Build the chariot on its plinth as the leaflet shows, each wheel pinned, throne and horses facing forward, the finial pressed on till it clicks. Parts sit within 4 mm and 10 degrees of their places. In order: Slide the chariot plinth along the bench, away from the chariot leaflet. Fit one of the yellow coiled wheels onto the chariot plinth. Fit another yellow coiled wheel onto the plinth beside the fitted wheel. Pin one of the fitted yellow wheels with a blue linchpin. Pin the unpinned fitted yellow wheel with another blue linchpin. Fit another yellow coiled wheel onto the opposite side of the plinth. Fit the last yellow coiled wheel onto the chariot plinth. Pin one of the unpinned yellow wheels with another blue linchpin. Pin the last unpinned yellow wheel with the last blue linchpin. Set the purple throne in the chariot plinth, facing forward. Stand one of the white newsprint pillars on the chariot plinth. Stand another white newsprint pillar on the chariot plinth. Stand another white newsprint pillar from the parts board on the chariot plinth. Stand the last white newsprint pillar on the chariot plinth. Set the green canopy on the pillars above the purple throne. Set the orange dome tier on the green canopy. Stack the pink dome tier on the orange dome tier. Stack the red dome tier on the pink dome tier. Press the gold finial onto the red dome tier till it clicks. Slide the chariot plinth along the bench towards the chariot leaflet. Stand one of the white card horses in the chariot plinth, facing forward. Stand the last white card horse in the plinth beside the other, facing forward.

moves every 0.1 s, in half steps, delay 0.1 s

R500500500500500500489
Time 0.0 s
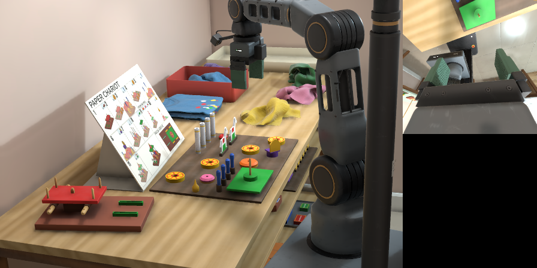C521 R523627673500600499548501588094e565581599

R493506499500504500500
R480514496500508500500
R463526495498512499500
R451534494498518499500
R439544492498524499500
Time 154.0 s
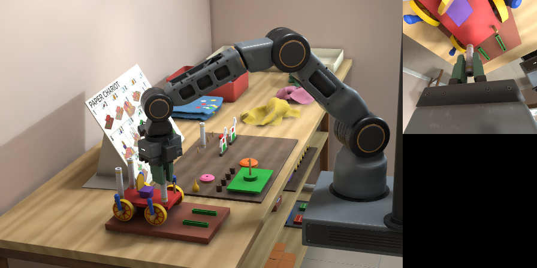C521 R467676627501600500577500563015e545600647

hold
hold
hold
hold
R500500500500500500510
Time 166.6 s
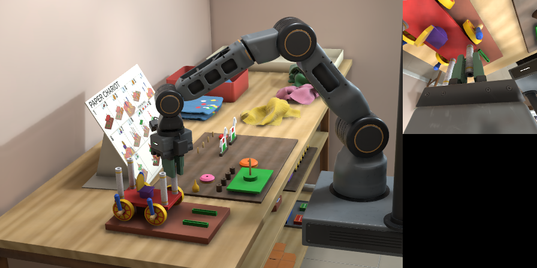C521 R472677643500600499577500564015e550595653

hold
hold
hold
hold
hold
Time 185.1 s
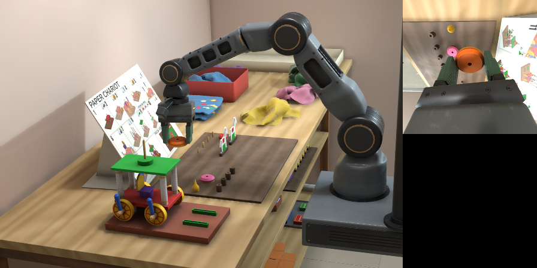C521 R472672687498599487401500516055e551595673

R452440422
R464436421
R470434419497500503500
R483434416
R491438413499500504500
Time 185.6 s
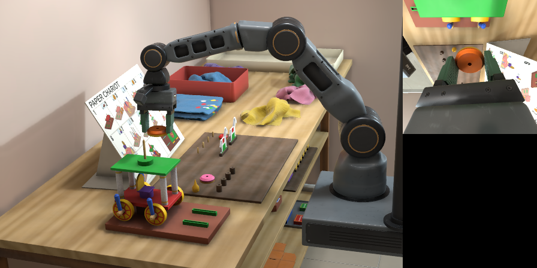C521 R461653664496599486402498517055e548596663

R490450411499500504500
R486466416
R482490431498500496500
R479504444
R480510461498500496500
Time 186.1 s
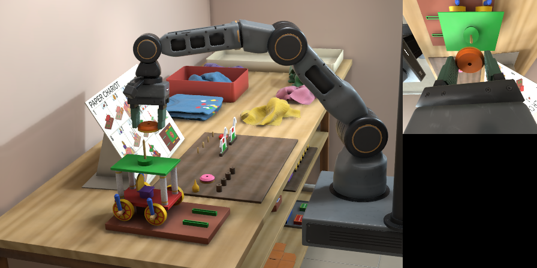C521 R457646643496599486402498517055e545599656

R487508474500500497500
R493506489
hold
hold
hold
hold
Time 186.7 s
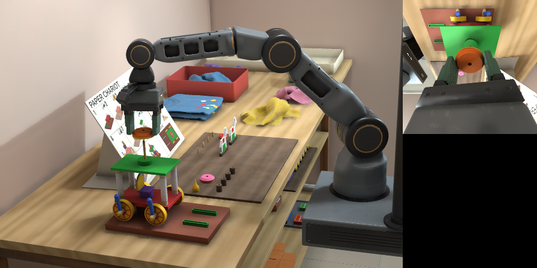C521 R456648640497599486402500517055e542601655

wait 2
R498506499501502498500
R498514499500502497500
R498516499
R500512500
R500510500
R500512500
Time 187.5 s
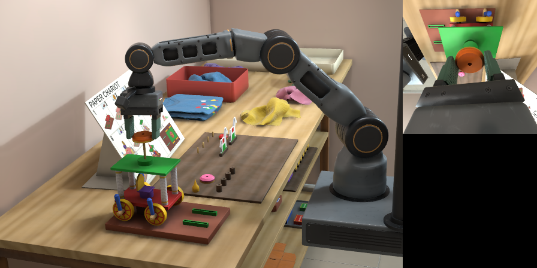C521 R455650640498599486402501518055e541602655

R500516500
R500522500
R500526500
R500528500
R500528500
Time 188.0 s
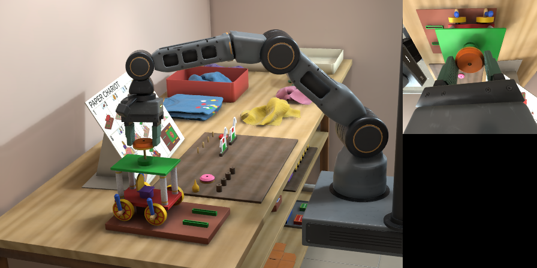C521 R455656640498599486402501518055e541602655

R500530500
R500526500
R500522500
R500512500
hold
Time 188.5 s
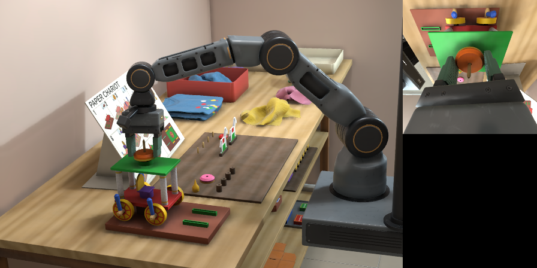C521 R455663640498599486402501518055e540603654

hold
hold
hold
R500500500500500500510
hold
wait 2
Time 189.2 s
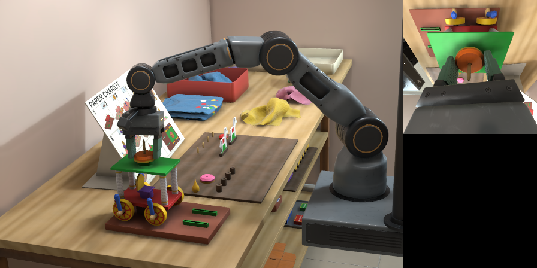C521 R455663640498599486402501518063e540603654

hold
hold
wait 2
R500482500
R502466501
R502452504
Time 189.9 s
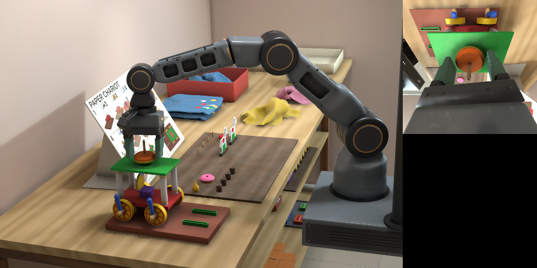C521 R455661640498599486402501518065e541602654

R503452513500498503496
R511482543499498504500
R520518576499498504500
R524542594499498504500
R527552594
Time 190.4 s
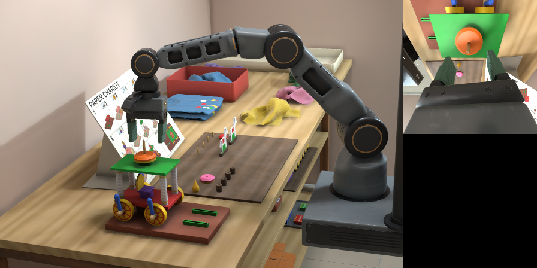C521 R458657651495599485401498517061e546598660

R532562588501500498500
R537568582
R545570575503500497500
R554568570501500496500
R561566565
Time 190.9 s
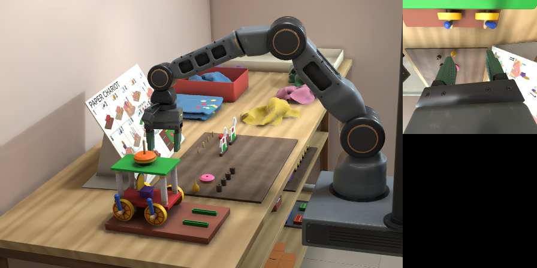C521 R468674673496599486401499516061e549596668

R565564563500500497500
R568556558
R568548553501500498500
R560538544
R550532533503498500500
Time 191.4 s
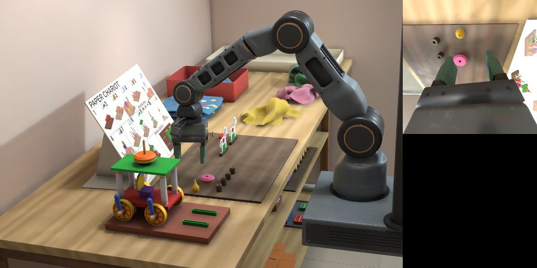C521 R485689689498599485401501517061e554593674

R536520522
R524512515
R512506507500500500500
R503504503
R500500500
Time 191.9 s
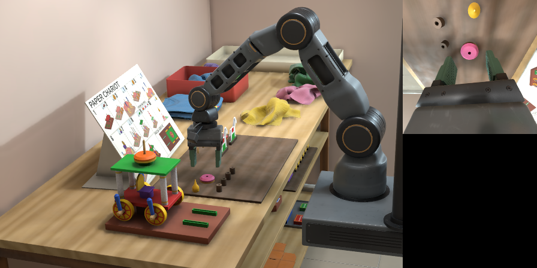C521 R492694694498599486401500516061e557593675

hold
hold
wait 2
R500514500
R501528498
R501540498
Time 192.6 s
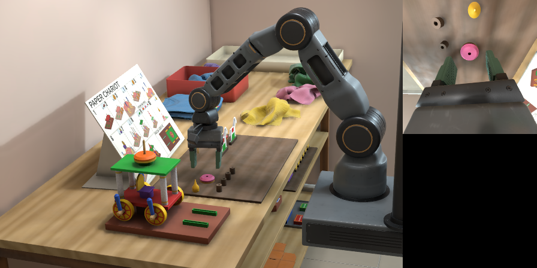C521 R492697693498599486401500516061e555594676

R501540498
R500534500
R500526500
hold
hold
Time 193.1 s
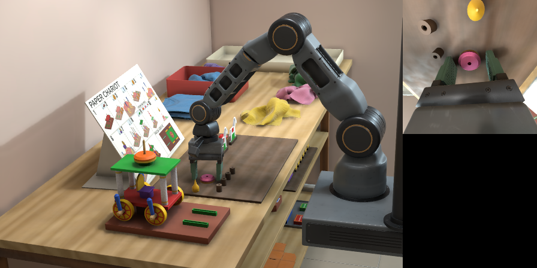C521 R493704693498599486401500516061e551596677

hold
R500500500500502500479
hold
hold
hold
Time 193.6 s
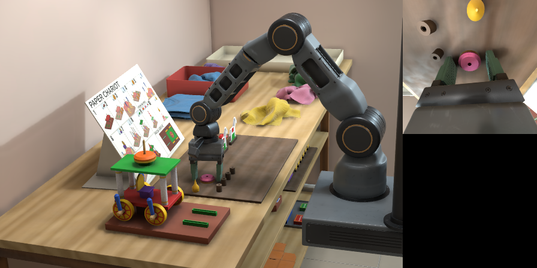C521 R493704693498599486401500517060e551596677

hold
hold
hold
hold
R500500500500500500496
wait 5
R500488500
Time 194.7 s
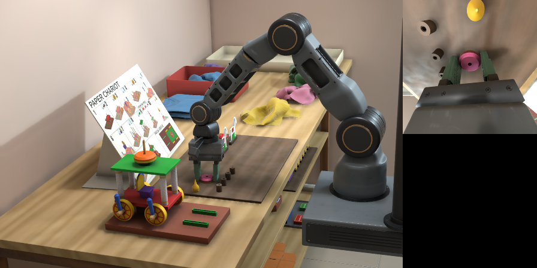C521 R493704693498599486401500517042e551596677

R500476500
R493462496500500497500
R482454490
R461452476
R442452463498500499500
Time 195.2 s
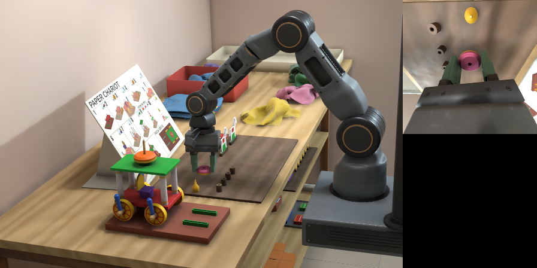C521 R488694691499599486401501517042e553594674

R430452453
R426446448499500502500
R429440445499500504500
R436438443499500504500
R443432440499500504500
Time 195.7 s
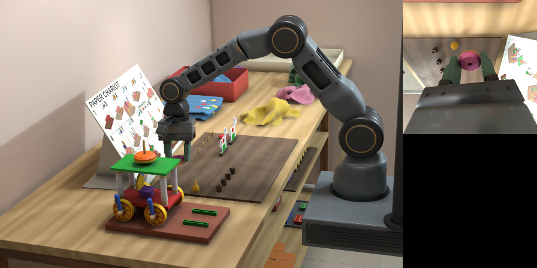C521 R470679677498599486401500516042e548597669

R451428437499500504500
R461422437
R469420436500502503500
R479418437
R488418433
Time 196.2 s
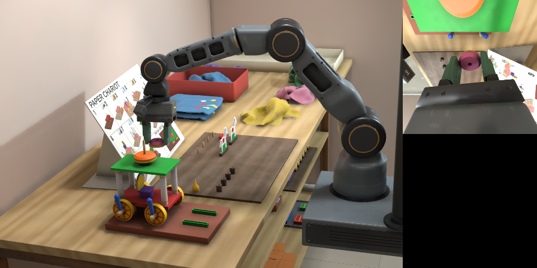C521 R461659660495599486402498517042e547597662

R490428433
R492442434
R487470440500500497500
R481492448500502497500
R479506462500502497500
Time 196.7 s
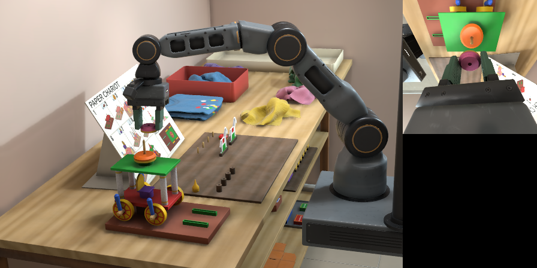C521 R457646643497599486402499518042e544599656

R486506476
R493504489
hold
hold
R500500500
hold
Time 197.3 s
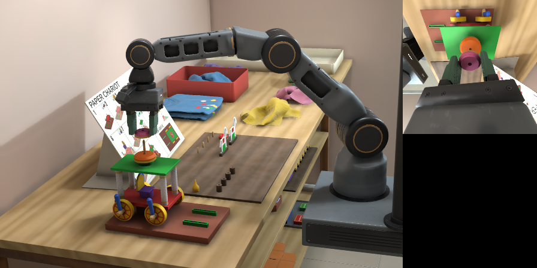C521 R456647640497599486402500518042e542602654

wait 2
R500508500500500497500
R498514499
R497516500
R500512500
R502510501
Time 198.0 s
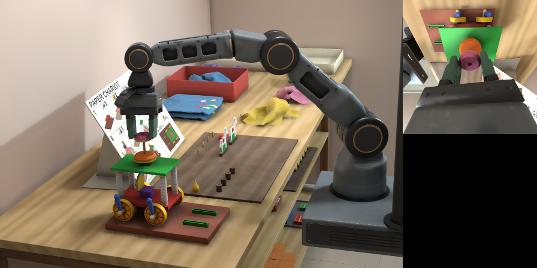C521 R455650640498599486402501518042e541602654

R500512500
R500516500
R500520500
R500524500
R500528500
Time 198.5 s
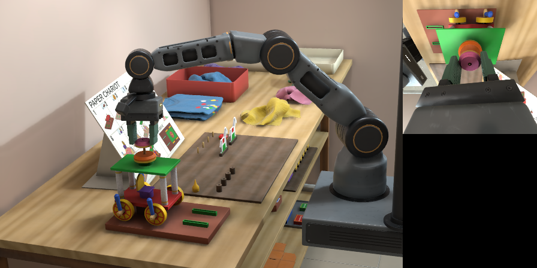C521 R455655640498599486402501518042e541602654

R500526500
R502522501
R500512500
R500504500
hold
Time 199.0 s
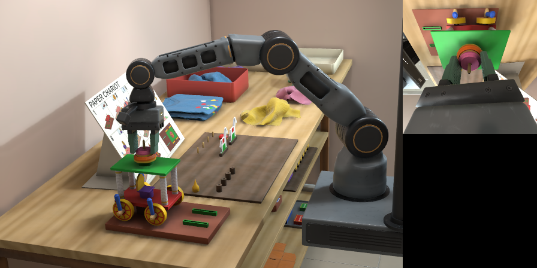C521 R455660639498599486402501518042e541603654

hold
hold
R500500500500500500510
hold
hold
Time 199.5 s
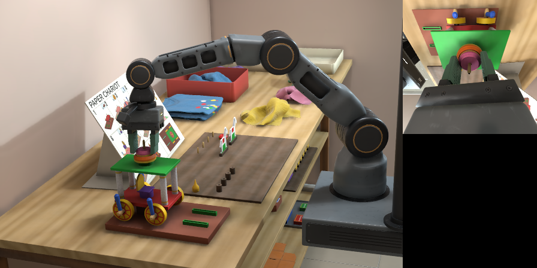C521 R455660639498599486402501518042e541603654

hold
hold
hold
hold
hold
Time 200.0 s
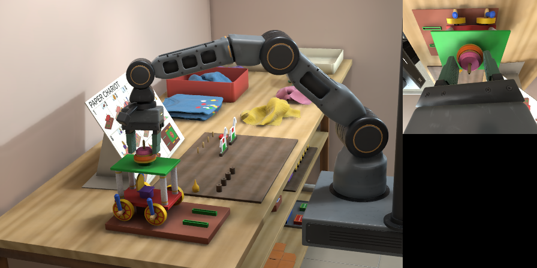C521 R455660639498599486402501518052e541603654

R500484500
R499466502
R501452506500502500500
R501450514500508500496
R499466546501518498500
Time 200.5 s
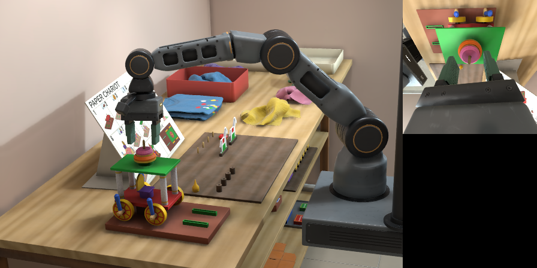C521 R455651641498599486402501521052e541602655

R494490580503528497500
R486518600504534495500
R483534603504536495497
R486540602504536495500
R494542606504536495500
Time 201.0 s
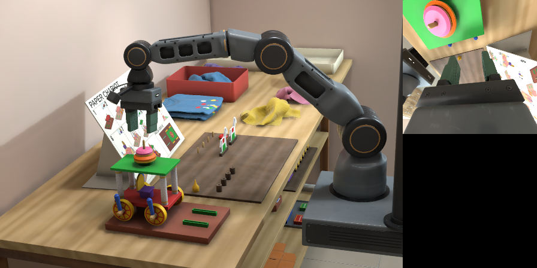C521 R452655665498599490413503549046e538605664

R502540605504536493500
R508540604504538493500
R513536604504538493500
R518532605504538493500
R522532606502536494500
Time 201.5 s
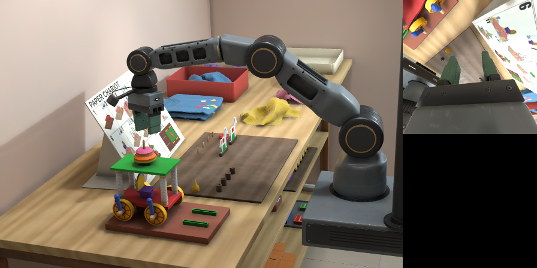C521 R454665693502600492435507576046e536611675

R525532606504538495500
R532530603504538495500
R534528600505538494500
R540530600504536493500
R543532599502536494500
